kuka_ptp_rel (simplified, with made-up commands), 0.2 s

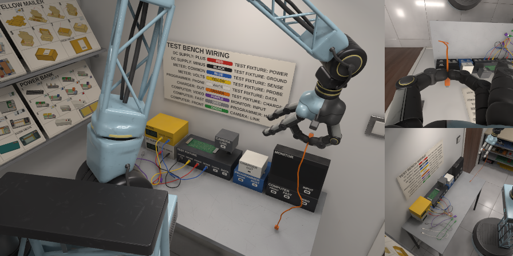R joints 45 11 -21 115 19 53 -143, 358 -467 502, 21 2 -98, 38 92 10, 0, tips 0 -14 158, 30 114 166, 0 6 160, -30 126 155. Torso joints 677. Base. Camera -403 -237 975, 85 12 -52, 15 -99 2

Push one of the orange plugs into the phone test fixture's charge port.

PTP_REL {A1 0.12, A2 -0.96, A3 -0.12, A4 -0.15, A5 -0.36, A6 0.84, A7 -0.03}
